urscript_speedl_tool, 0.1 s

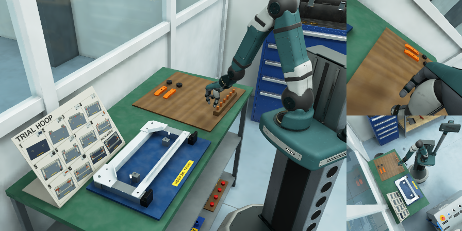R 194 826 1361, 0 100 0, -64 0 77, 10, tips 15 29 125, 15 64 125, 6 43 75. Base. Camera 1746, 0 55 83, 100 -1 0

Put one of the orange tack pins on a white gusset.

speedl(in_tool([0.000, 0.000, 0.000, 0.00, 0.00, 0.00]), a=5)
rq_move(228)
set_thumb([0.000, 0.000, 0.000])
set_index([0.000, 0.000, 0.000])
set_middle([0.000, 0.000, 0.000])
set_base([0.014, 0.000, -0.39])
